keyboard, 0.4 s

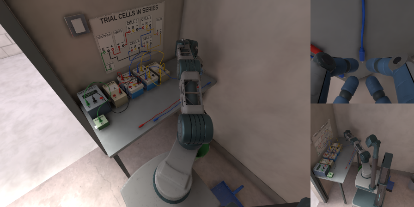R 314 623 822, 42 89 19, 54 -41 74, 23, tips 0 -21 157, 21 0 157, 0 21 157, -21 0 158. Base. Head -34 50. Camera 696, 0 77 64, 100 0 0

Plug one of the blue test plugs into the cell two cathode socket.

> d23 f11 w4
